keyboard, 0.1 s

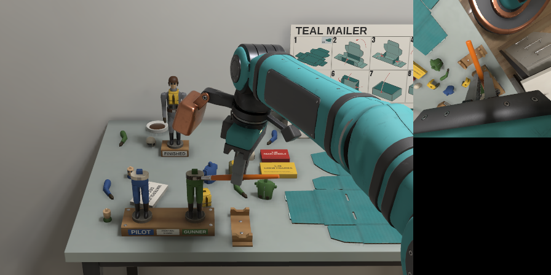R 61 568 926, -13 99 5, -37 0 -93, 10. Base. Camera 718, 0 46 89, 100 0 0

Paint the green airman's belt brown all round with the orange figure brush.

> d3 r1 w15 q9 x10
